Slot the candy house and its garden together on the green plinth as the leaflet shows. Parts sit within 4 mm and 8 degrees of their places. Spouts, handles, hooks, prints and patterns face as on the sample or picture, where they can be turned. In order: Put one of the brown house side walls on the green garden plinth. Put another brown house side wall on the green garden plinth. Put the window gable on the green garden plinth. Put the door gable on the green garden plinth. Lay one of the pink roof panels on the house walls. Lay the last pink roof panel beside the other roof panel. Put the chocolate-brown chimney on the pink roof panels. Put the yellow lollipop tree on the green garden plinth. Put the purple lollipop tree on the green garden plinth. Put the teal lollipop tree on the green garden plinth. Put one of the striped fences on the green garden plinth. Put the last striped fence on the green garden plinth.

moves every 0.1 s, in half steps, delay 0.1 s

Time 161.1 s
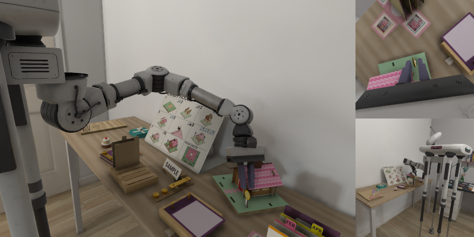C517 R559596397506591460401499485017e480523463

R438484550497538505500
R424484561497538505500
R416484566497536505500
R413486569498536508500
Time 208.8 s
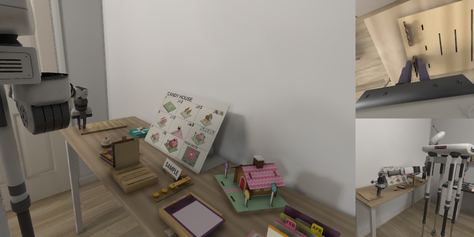C517 R355612554486598517580501560017e349538458

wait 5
R498500499500500500483
hold
hold
hold
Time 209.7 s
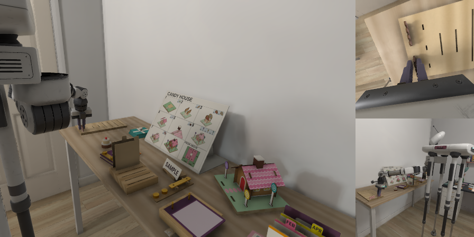C517 R355612554486598517580501560003e349538457

hold
hold
hold
hold
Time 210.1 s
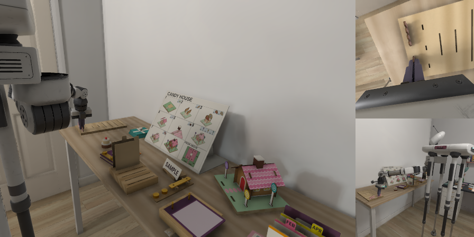C517 R355612554486598517580501560002e349538457

hold
hold
R500478500
R503458499500498500500
R512458490500486500500
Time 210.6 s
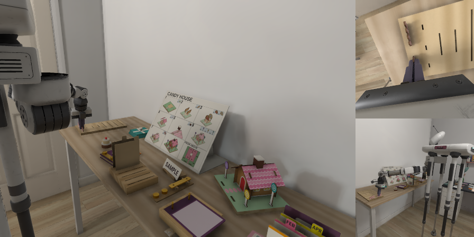C517 R355609554486598517580501560002e348535457

R526472479500472500500
R544480464500466500500
R560478454498464499500e494478490
R574478445498462499500
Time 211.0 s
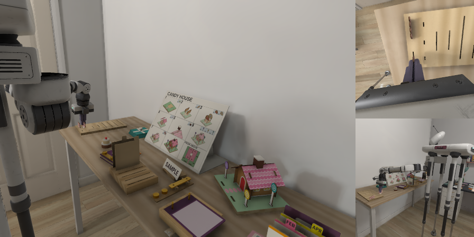C517 R362603548483598514566500575002e347530455

R581480439500462500500
R584482437500464500500
R586480438498464499500
R586482438498466499500
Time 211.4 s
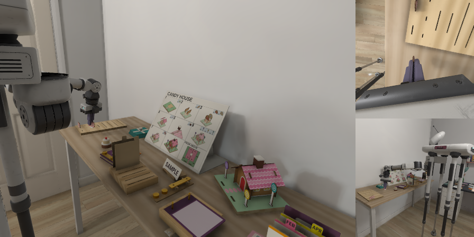C517 R380598536480598510543500590002e348524454

R587484436498468499500
R589484437498468499500
R588484438498468499500
R588486438498468499500
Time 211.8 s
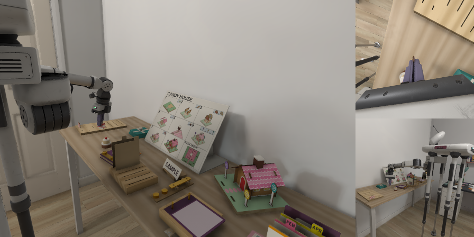C517 R399595522479598504520500598002e352519457

R588486438500468500500
R589486437500468500500
R587488436498470499500
R588488438498470499500
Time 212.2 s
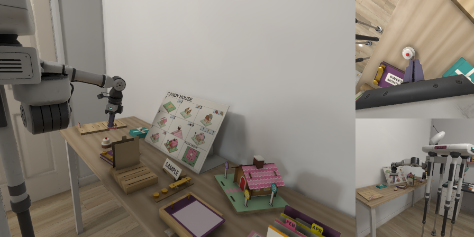C517 R418592509478598499496500600002e360515461

R588488438500470500500
R588490438500470500500
R589490437498470499500
R589490437498470499500
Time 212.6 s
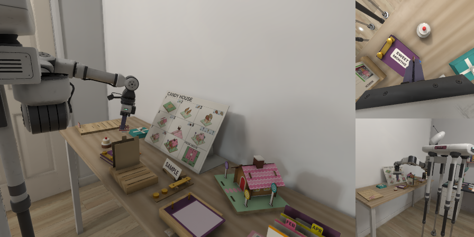C517 R438589496479598494474500597002e370513467

R590492439500470500500
R590492439500468500500
R590492439500468500500
R590494439500470500500e566508524
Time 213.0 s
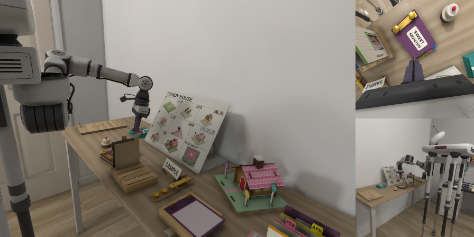C517 R457587483481598490453500588002e385511473

R590494439498470499500e565532527
R590496439498470499500e568530524
R590498439500470500500e574514516
R591498438501470498500
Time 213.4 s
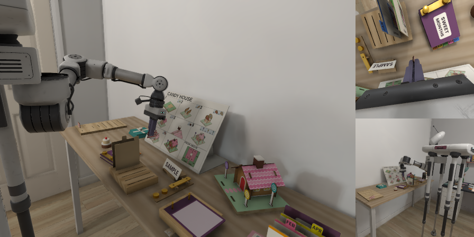C517 R477586470484598485434501575002e401515478

R590498439501468498500
R590498439500468500500
R590502439500468500500
R592504440500468500500
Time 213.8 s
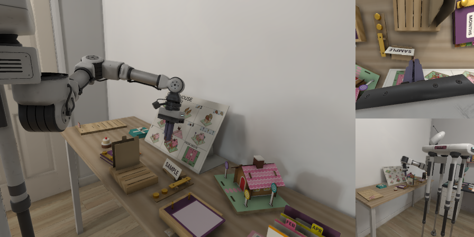C517 R497586457488598482419500558002e419515477

R592506440500468500500
R592508440501466498500
R590510439501466498500
R589514441501466498500
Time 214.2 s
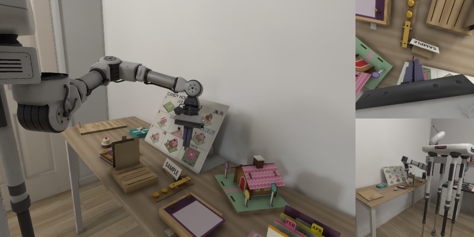C517 R517588444493598480407500536002e438515473

R591518442500464500500
R587524445500462500500
R584530447501462498500
R574538454501464498500
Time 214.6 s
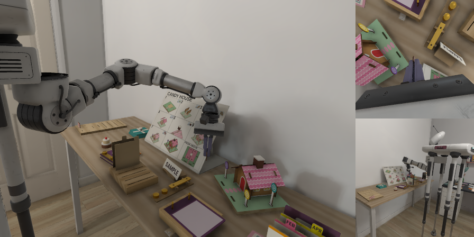C517 R537592432498598479400500509002e455518466

R559546462501466498500
R541552476501470498500
R525552485501476498500
R512544495500484500500
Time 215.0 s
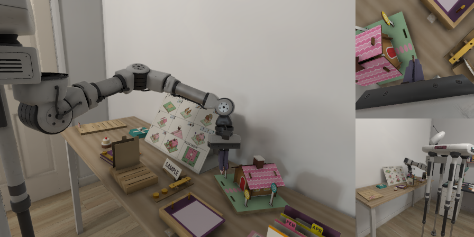C517 R549602425504598480401501485002e464523462

R504532497
R500520500500498500500
hold
R500502500
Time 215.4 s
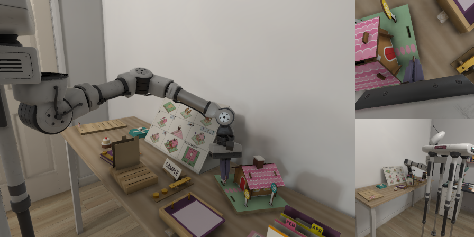C517 R549608424505598480402501480002e465525462

hold
hold
R499506502
R499510502498500499500
R499512502
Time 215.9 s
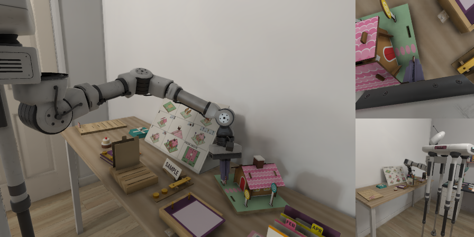C517 R549609425505598480402501481002e465526462

R499510502
R500506500
hold
hold
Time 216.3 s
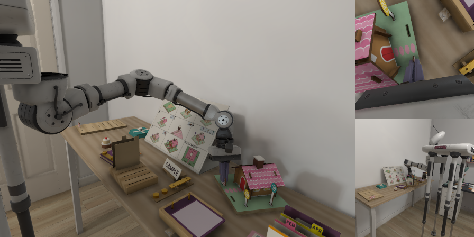C517 R549610425505598479402501480002e465527462

R500508500
R500514500
R500516500
R500514500
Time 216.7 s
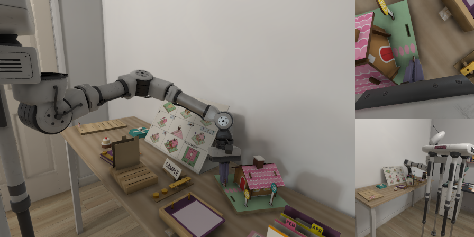C517 R549612425505598479402501480002e465527462

R500512500
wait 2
R500508500498500499515
R500506500
hold
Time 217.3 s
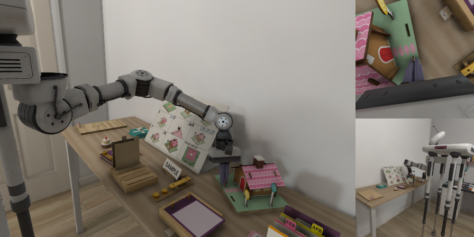C517 R549612425506598480402502480004e465527462

R500504500
hold
hold
hold
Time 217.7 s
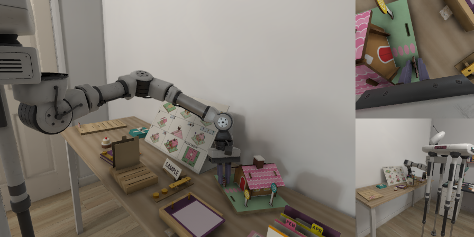C517 R549612425506598479402502480017e465528462

hold
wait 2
R501474503
R496448507502498501500
R474436521505496503500
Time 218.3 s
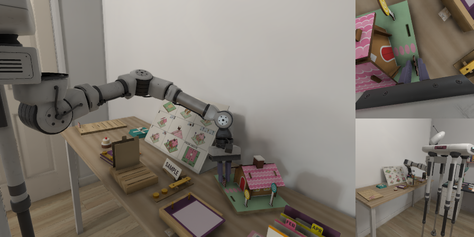C517 R549607426506598480402501480017e464524462

R451438536511494505500
R432452549513494506500
R419468556511494505500e430462530
R414480562509494504500e418490540
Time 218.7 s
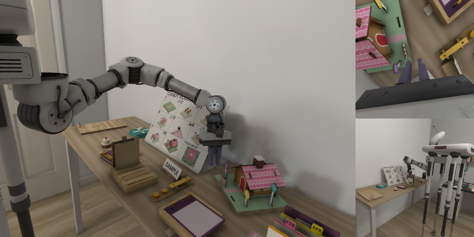C517 R535597435503599488403500475017e451513467

R413484564509494504500e414496538
R413488564508496506500e414506536
R414488562508496506500e415500528
R411492563509494504500e415490519
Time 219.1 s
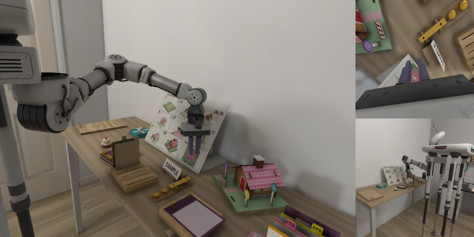C517 R516594448500600494404498472017e432513474

R411492563509494504500e411502519
R411494563509496504500e410510516
R413498564509496504500
R414498562509496504500e416490499
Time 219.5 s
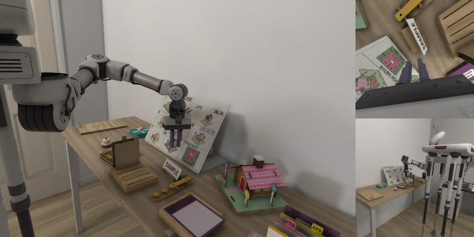C517 R496593462497600501405498468017e413513477

R412496562507496504500e411514501
R411498563507496504500e408518497
R413500564509494504500e417502488
R413500564508494506500
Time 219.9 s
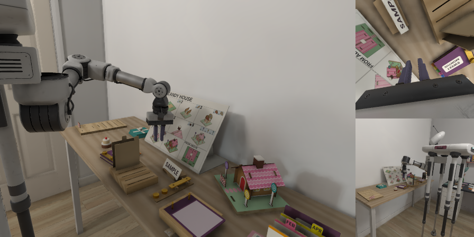C517 R477592475494600507407497464017e393514476

R411500563506496505500
R411500563507496504500
R411500563509496504500
R414502562509496504500
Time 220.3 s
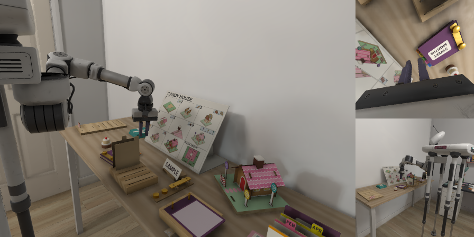C517 R457592489491599512408496461017e377512470

R414502562509494504500
R411502563507494504500e434520472
R411502563507496504500e433538474
R411504563509496504500e441526471
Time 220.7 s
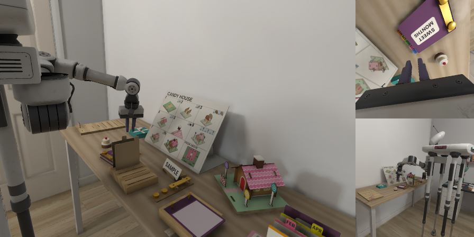C517 R438592502488598517410496458017e363515464

R413504564509496504500
R413504564509494504500
R411504563509494504500
R411506563507496504500
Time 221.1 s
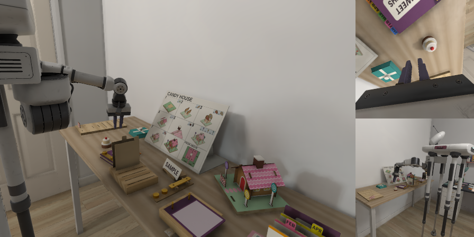C517 R418593516484596522411496454017e353517457

R412506562507496504500
R414506562510494503500
R411506563509494504500
R411506563509496504500
